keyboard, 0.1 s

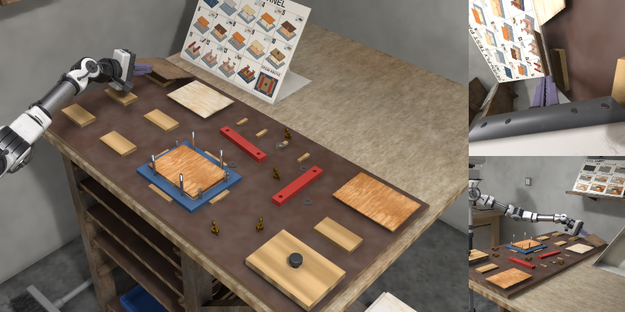R -264 889 1512, 66 35 67, -25 94 -25, 1. Base. Camera 1837, 0 63 77, 100 0 0

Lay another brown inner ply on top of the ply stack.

> d2 r16 s12 x1
